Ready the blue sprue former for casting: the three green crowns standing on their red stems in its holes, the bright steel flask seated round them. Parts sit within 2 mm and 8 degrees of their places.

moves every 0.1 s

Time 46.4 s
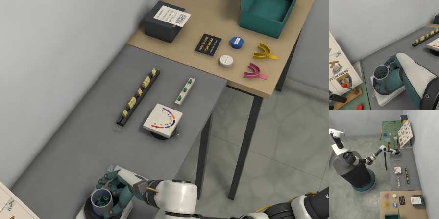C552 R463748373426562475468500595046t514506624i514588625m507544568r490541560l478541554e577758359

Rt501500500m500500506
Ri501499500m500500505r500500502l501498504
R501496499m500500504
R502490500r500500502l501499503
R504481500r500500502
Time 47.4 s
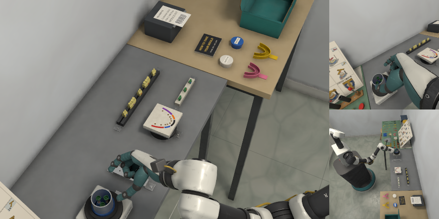C552 R474729377426562475468500595045t515506624i515587625m507544574r490540566l479539559e575756359

R519478505
R510489502
R504495500
hold
hold
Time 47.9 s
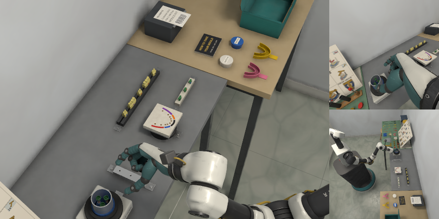C552 R478725378426562475468500595045t515506624i515587625m507544574r490540566l479539559e575756360

hold
hold
hold
hold
hold
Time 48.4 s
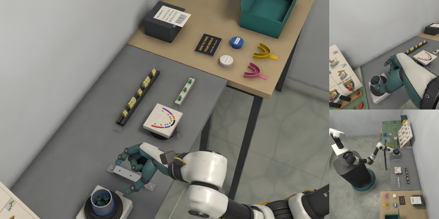C552 R478725378426562475468500595045t515506624i515587625m507544574r490540566l479539559e575756360

done
